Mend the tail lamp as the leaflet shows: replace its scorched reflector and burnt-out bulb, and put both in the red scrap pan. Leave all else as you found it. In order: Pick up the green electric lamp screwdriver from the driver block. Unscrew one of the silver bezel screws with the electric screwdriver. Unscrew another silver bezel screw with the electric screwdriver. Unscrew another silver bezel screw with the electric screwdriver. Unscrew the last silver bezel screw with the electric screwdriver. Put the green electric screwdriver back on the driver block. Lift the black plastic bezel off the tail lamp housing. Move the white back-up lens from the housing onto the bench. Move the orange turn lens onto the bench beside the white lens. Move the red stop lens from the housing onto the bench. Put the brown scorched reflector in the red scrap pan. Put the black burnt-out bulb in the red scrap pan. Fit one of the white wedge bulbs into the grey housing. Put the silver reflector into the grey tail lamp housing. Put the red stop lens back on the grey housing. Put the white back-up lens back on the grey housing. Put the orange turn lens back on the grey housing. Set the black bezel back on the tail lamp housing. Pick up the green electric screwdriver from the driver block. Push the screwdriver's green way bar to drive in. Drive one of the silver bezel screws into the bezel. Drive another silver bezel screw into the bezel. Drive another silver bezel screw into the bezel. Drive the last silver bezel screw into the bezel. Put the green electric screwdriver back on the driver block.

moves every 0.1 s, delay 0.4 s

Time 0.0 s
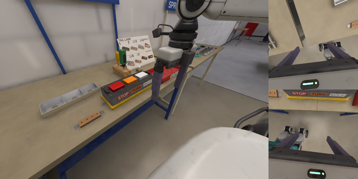C538 R532560322500600500582500557128e604500299 L380551253500600500582500557128e387500180

hold
R500497500 L500497500
R500491500e500491500 L500491500e500491500
R500483500e500483500 L500483500e500482500
R500477500e500478500 L500477500e500478500
R500474500e499477499 L500474500e501478501
R500477500e500479499 L500477500e500479500
R500480500e500480500 L500480500e500480500
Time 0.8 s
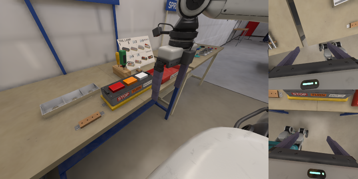C538 R532560322500600500582500557128e604501299 L380550253500600500582500557128e387501180

R500482500e500480500 L500482500e500480500
R500482500e500481500 L500482500e500481500
R500486500e501483501 L500486500e499483499
Re501490502 Le499490499
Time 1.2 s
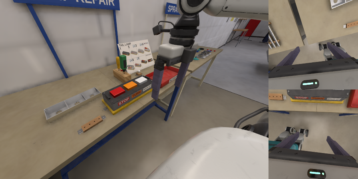C538 R533558322500600500582500557128e604500299 L380549253500600500582500557128e387500181

hold
hold
hold
hold
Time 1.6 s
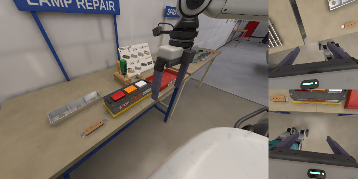C538 R532560322500600500583500556128e604500299 L380551254500600500582500557128e387500181

hold
B501500494
B503500483
B505500471
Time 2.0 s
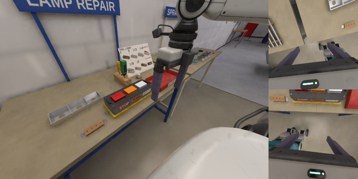C538 R532560322500600500583500556128e604500299 L380551253500600500582500557128e387500180

B507500460
R501500500 L501500501 B509499450
B511499441
L501500502 B512499434
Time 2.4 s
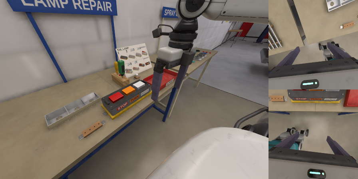C538 R533560322500600500583500556128e603500300 L380551253500600500582500557128e388500179

B513500429
R501500500 B513499426
B514499424
B514499424
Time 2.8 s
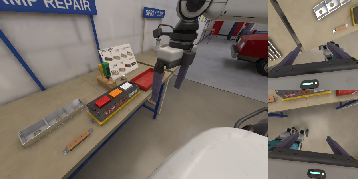C538 R533560322500600500583500557128e602500301 L381551254500600500582500557128e388500177

B513499427
B512499431
B511499437
L500499500 B510500444
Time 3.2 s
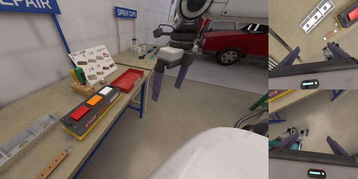C538 R533560322500600500582500557128e602501301 L381551254500600500582500557128e389499177

R499500500 B508500454
L499500499 B506500464
B504500475
L500500499 B503500487
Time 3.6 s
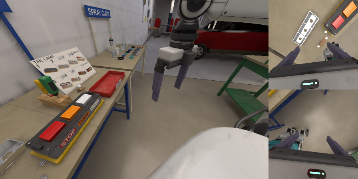C538 R533560322500600500582501557128e603501301 L381551254500600500582500557128e388499178

R499499500 L500500498 B502500499
B504500512
B509500524
L499500500 B514500536
